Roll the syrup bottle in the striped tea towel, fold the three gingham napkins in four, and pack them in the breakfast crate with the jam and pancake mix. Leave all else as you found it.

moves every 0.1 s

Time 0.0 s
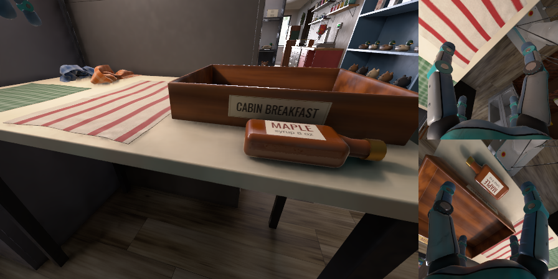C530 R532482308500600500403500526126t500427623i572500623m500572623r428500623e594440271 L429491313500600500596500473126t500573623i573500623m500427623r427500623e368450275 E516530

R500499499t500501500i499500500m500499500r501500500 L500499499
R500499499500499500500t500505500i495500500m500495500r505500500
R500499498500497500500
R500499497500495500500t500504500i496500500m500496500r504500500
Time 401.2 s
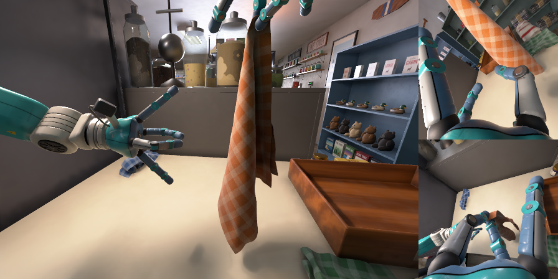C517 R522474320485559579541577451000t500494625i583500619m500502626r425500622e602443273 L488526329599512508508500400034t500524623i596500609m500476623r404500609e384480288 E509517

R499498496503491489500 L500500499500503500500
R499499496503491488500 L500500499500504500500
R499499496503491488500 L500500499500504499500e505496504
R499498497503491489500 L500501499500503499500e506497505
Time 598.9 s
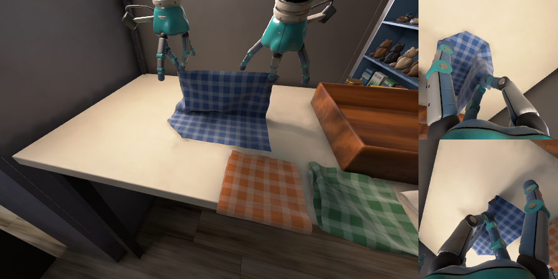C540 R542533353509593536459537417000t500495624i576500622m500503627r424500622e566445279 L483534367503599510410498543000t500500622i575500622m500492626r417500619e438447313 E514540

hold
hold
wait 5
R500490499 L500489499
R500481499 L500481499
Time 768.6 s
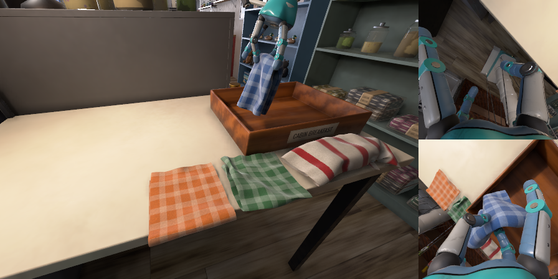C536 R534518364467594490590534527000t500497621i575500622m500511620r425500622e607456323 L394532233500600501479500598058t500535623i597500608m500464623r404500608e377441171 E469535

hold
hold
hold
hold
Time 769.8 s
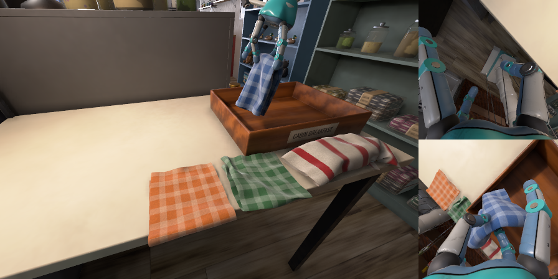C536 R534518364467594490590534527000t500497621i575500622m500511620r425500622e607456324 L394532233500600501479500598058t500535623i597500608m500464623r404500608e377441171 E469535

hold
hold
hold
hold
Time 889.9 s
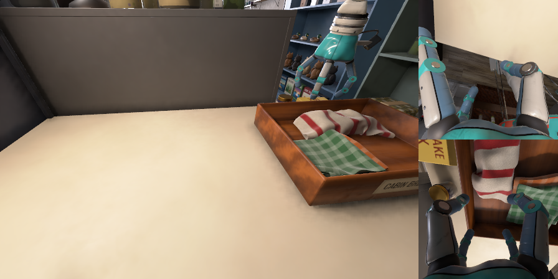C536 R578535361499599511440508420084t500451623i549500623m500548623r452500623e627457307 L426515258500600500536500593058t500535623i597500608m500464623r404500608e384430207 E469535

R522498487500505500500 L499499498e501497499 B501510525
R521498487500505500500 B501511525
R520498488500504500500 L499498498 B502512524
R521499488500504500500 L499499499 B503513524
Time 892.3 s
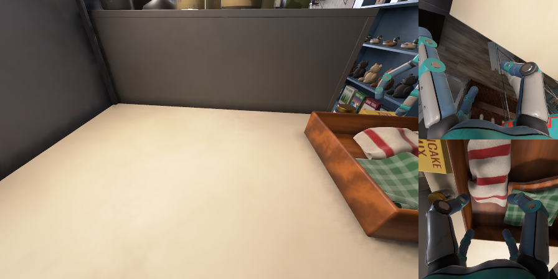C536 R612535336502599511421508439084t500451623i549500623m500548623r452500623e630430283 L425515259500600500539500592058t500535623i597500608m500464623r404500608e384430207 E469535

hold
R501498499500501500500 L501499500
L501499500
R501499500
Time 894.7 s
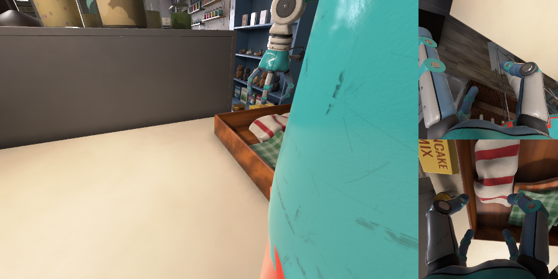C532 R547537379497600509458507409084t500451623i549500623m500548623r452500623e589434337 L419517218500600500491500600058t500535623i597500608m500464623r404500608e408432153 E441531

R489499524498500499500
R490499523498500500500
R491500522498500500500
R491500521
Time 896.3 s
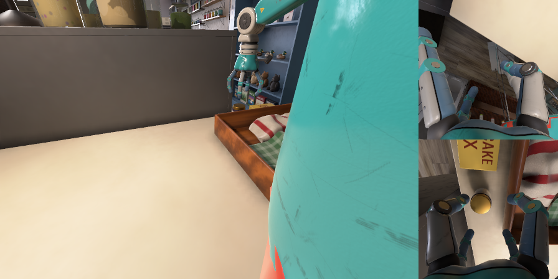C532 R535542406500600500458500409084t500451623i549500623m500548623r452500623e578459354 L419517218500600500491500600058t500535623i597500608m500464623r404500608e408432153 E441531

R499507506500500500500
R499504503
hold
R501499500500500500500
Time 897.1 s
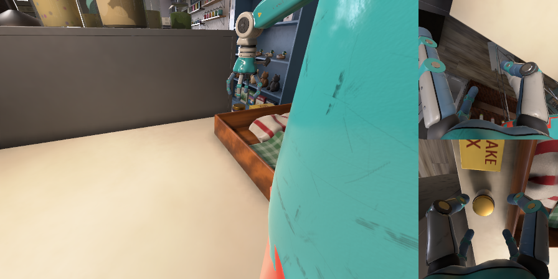C532 R535544407500600500458500409084t500451623i549500623m500548623r452500623e576462355 L419517218500600500491500600058t500535623i597500608m500464623r404500608e408432153 E441531

hold
R501498500
hold
hold
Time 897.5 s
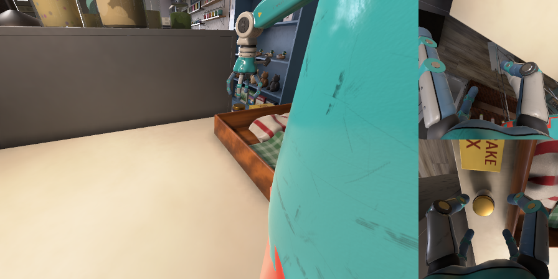C532 R535544407500600500458500409084t500451623i549500623m500548623r452500623e576462355 L419517218500600500491500600058t500535623i597500608m500464623r404500608e408432153 E441531

hold
R499504501
R498509503
R497511504
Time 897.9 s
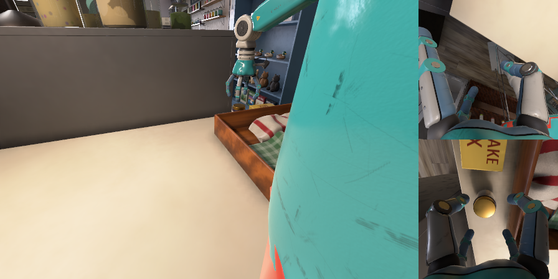C532 R534547408500600500458500409084t500451623i549500623m500548623r452500623e575463356 L419517218500600500491500600058t500535623i597500608m500464623r404500608e408432153 E441531

R497510504
R498510503
R499510502
R500510501
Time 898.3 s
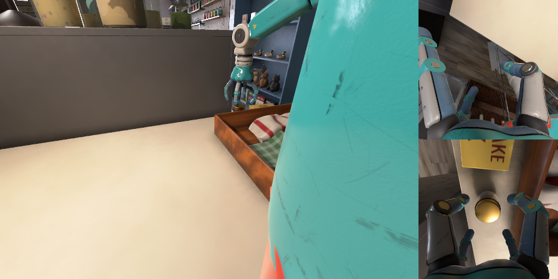C532 R533552410500600500458500409084t500451623i549500623m500548623r452500623e573467357 L419517218500600500491500600058t500535623i597500608m500464623r404500608e408432153 E441531

R500510500
R500510500
R500510500
R501510500
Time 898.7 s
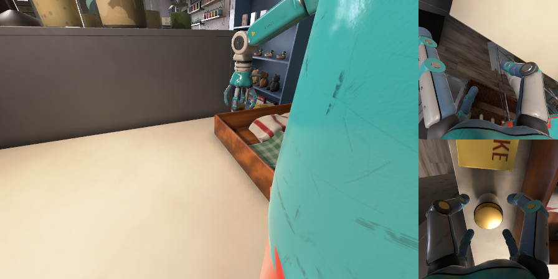C532 R533556410500600500458500409084t500451623i549500623m500548623r452500623e572470357 L419517218500600500491500600058t500535623i597500608m500464623r404500608e408432153 E441531

R501510500
R500510500
R500509499
R500509499
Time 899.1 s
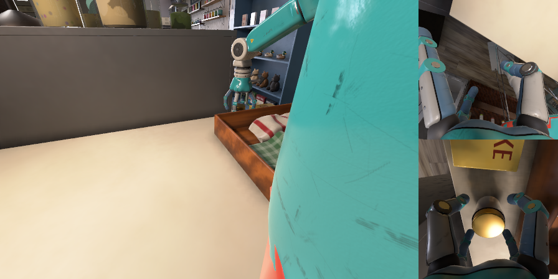C532 R533561410500600500458500409084t500451623i549500623m500548623r452500623e571473358 L419517218500600500491500600058t500535623i597500608m500464623r404500608e408432153 E441531

R501508500
R501505500
hold
hold
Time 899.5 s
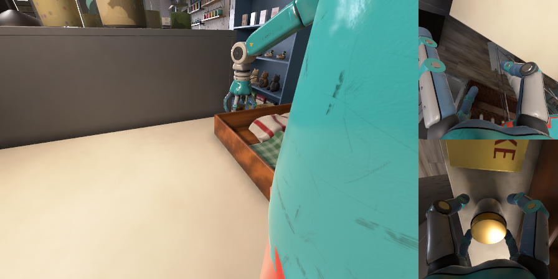C532 R533563410500600500458500409084t500451623i549500623m500548623r452500623e570475358 L419517218500600500491500600058t500535623i597500608m500464623r404500608e408432153 E441531

hold
Rt500505500i495500500m500495500r505500500
hold
Ri495500500r505500500
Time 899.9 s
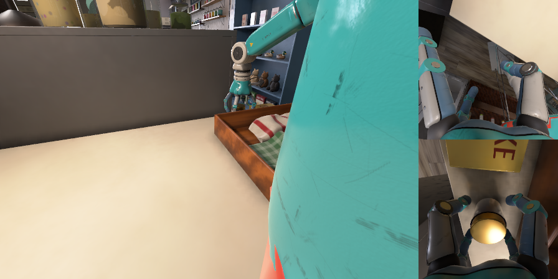C532 R533563410500600500458500409076t500455623i545500623m500545623r455500623e570475358 L419517218500600500491500600058t500535623i597500608m500464623r404500608e408432153 E441531

Rt500505500i495500500m500495500r505500500
Rt500505500i495500500m500495500r505500500
Rt500505500i495500500m500495500r505500500
Rt500505500i495500500m500495500r505500500
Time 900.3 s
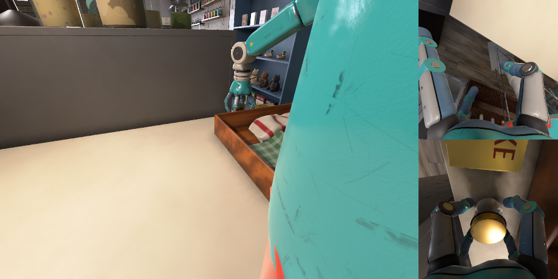C532 R533563410500600500458500409066t500461623i540500623m500540623r460500623e570475358 L419517218500600500491500600058t500535623i597500608m500464623r404500608e408432153 E441531

Rt500505500i495500500m500495500r505500500
Rt500506500i495500500m500495500r505500500
Rt500506500i495500500m500495500r505500500
Rt500506500i495500500m500495500r505500500
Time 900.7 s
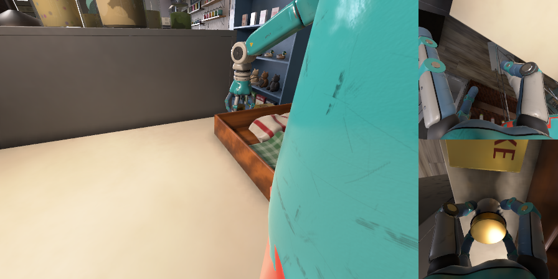C532 R533563410500600500458500409054t500468623i535500623m500535623r466500623e570475358 L419517218500600500491500600058t500535623i596500608m500464623r404500608e408432153 E441531

Rt500506500i495500500m500495500r505500500
Rt500503500i495500500m500494500r505500500
Rt500500499i495500500m500499500r500500499
Rt500505499i496500499m500495499r505500499
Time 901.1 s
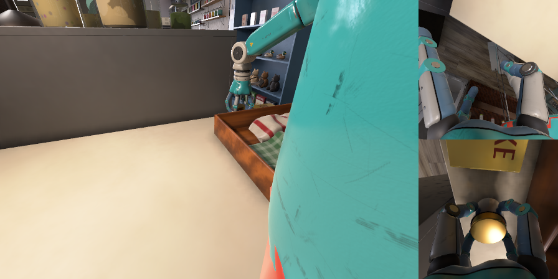C532 R533563410500600500458500409051t500469624i531500624m500533624r467500623e570475358 L419517218500600500491500600058t500535623i597500608m500464623r404500608e408432153 E441531

Rt500511497i489500497m500487496r513500496
Rt500516494i482500493m500480492r521500493
Rt500516494i480500492m500478491r522500492
Rm500478492
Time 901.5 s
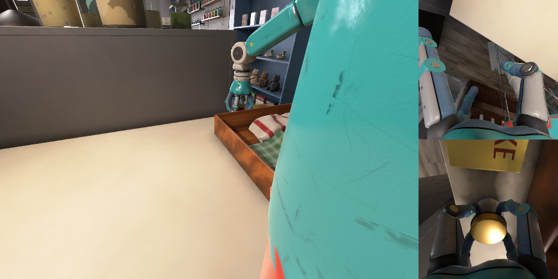C532 R533563410500600500458500409048t500471623i530500623m500532623r469500623e570475358 L419517218500600500491500600058t500535623i597500608m500464623r404500608e408432153 E441531

Ri481500493
hold
hold
R500495500
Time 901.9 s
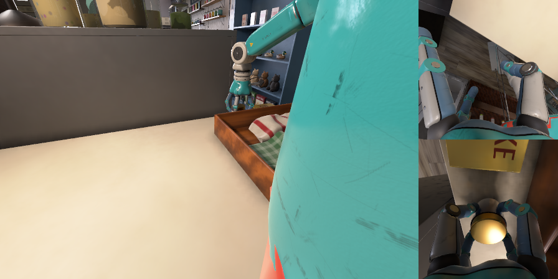C532 R533563410500600500458500409048t500471623i530500623m500532623r469500623e570475358 L419517218500600500491500600058t500535623i596500608m500464623r404500608e408432153 E441531

R500491500
R500487500
R500487499
R500486499
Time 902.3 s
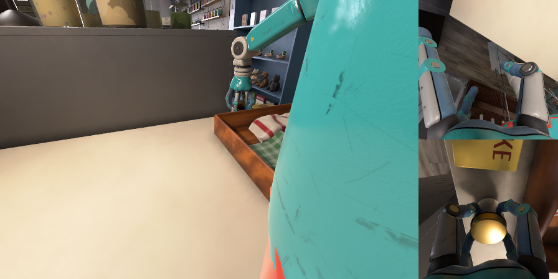C532 R533559410500600500458500409048t500471623i530500623m500532623r469500623e571473358 L419517218500600500491500600058t500535623i597500608m500464623r404500608e408432153 E441531

R500486499
R500486500
R500486500
R500484499
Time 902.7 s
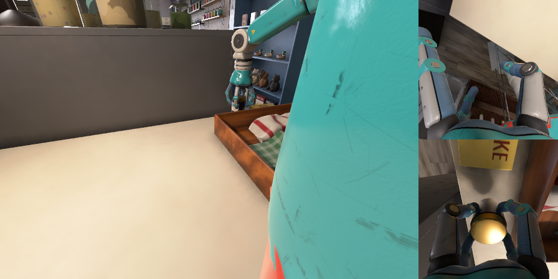C532 R533554410500600500458500409048t500471623i530500623m500532623r469500623e572470357 L419517218500600500491500600058t500535623i597500608m500464623r404500608e408432153 E441531

R500482498
R499481496
R499480495
R499480494
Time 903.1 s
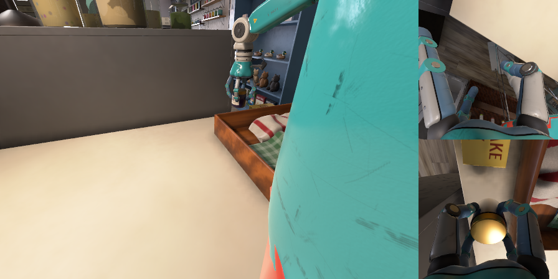C532 R532546408500600500458500409048t500471623i530500623m500532623r469500623e574465356 L419517218500600500491500600058t500535623i597500608m500464623r404500608e408432153 E441531

R499481493
R499484492
R499487492
R498491489
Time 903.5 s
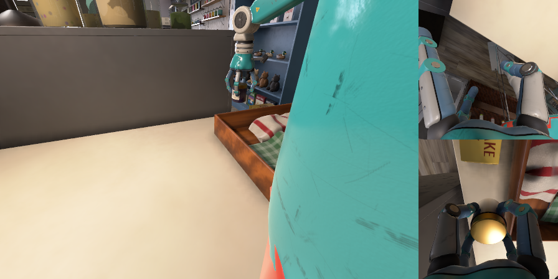C532 R531541405500600500458500409048t500471623i530500623m500532623r469500623e576460355 L419517218500600500491500600058t500535623i597500608m500464623r404500608e408432153 E441531

R498493486
R498495482
R498495478
R497496475
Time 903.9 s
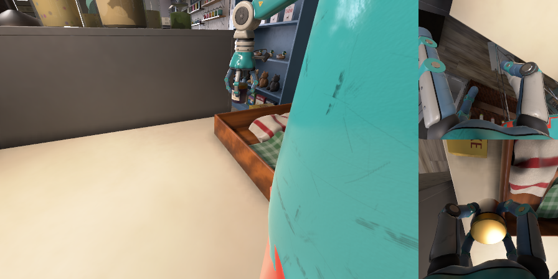C532 R530539397500600500458500409048t500471623i530500623m500532623r469500623e579456353 L419517218500600500491500600058t500535623i597500608m500464623r404500608e408432153 E441531

R497495474
R498496474
R498497474
R499497476
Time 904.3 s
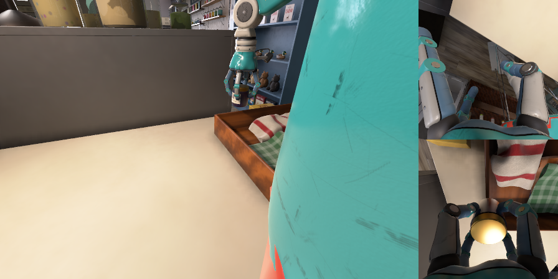C532 R529539386500600500458500409048t500471623i530500623m500532623r469500623e582451350 L419517218500600500491500600058t500535623i597500608m500464623r404500608e408432153 E441531

R500497479
R500499482
R501500483
R501502485m499479493
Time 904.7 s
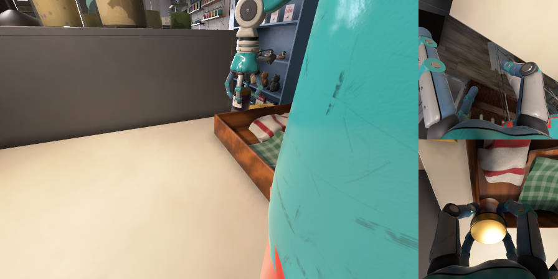C532 R529539378500600500458500409048t500471623i530500623m500532623r469500623e584448348 L419517218500600500491500600058t500535623i597500608m500464623r404500608e408432153 E441531

R501504486m499479493
R501506486m499479493
R502507488m499479493
R502509489m499479493
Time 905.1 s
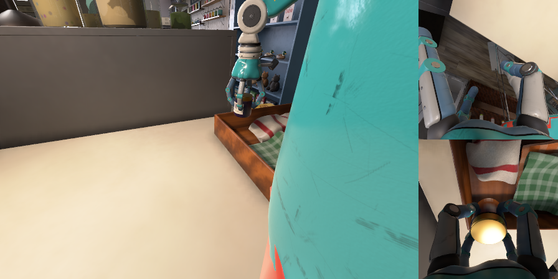C532 R530543373500600500458500409048t500471623i530500623m500532623r469500623e584447348 L419517218500600500491500600058t500535623i597500608m500464623r404500608e408432153 E441531

R502509490m499479493
R501505493m499479493
Rm499479493
Rm499479493
R501498500m498479493
R501499500m498479492
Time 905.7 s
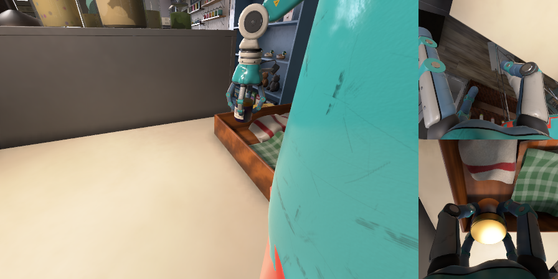C532 R530545371500600500458500409048t500471623i530500623m500532623r469500623e584448348 L419517218500600500491500600058t500535623i597500608m500464623r404500608e408432153 E441531

R501503500m498479492
R500509499m498479493
R500511499m498479493
R500511499m498479493
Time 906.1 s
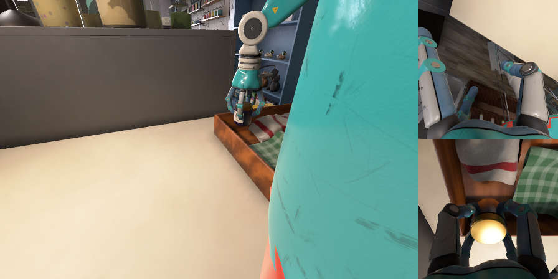C532 R530549371500600500458500409048t500471623i530500623m500532623r469500623e583450349 L419517218500600500491500600058t500535623i597500608m500464623r404500608e408432153 E441531

R499511500m498479493
R499511499m498479493
R500511500m498479493
R500511499m498479493
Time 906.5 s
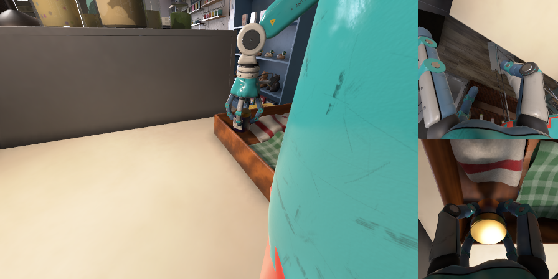C532 R529554371500600500458500409048t500471623i530500623m500532623r469500623e582454351 L419517218500600500491500600058t500535623i597500608m500464623r404500608e408432153 E441531

R500511499m498479493
R500510499m498479492
R500506500m498479492
Rm498479493
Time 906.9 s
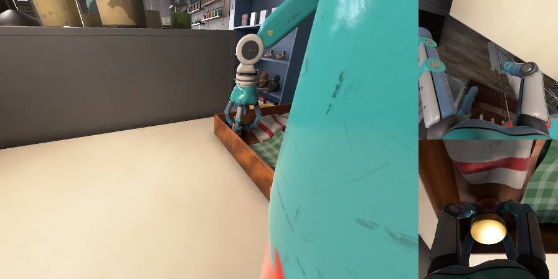C532 R529559371500600500458500409048t500471623i530500623m500532623r469500623e581458352 L419517218500600500491500600058t500535623i597500608m500464623r404500608e408432153 E441531

Rm498479493
Rm498479493
Rm498479493
Rm498479493
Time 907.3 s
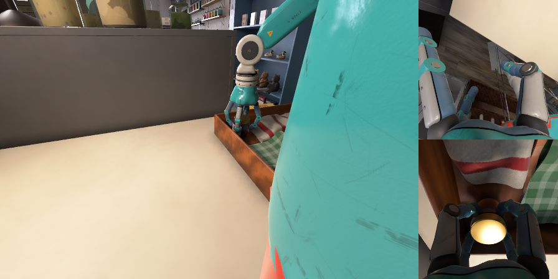C532 R529559371500600500458500409048t500471623i530500623m500532623r469500623e581458352 L419517218500600500491500600058t500535623i597500608m500464623r404500608e408432153 E441531

Rm498479492
Rm498479492
Rm498479493
Rm498479493
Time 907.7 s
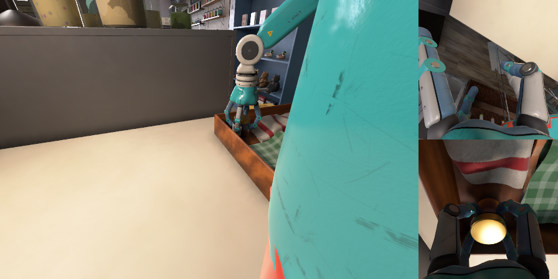C532 R529559371500600500458500409048t500471623i530500623m500532623r469500623e581458352 L419517218500600500491500600058t500535623i597500608m500464623r404500608e408432153 E441531

Rm498479493
Rm498479493
Rm498479492
R500500499m498479492
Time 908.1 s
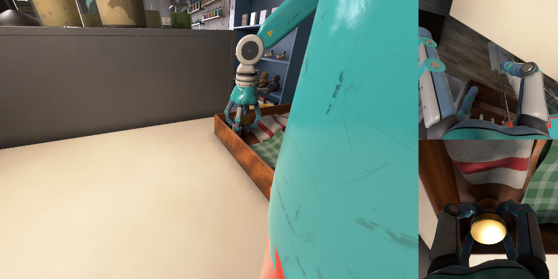C532 R529559371500600500458500409048t500471623i530500623m500532623r469500623e581458352 L419517218500600500491500600058t500535623i597500608m500464623r404500608e408432153 E441531

R500501499m498479492
R500502500m498479493
R501501500m498479493
R501501500m498479493
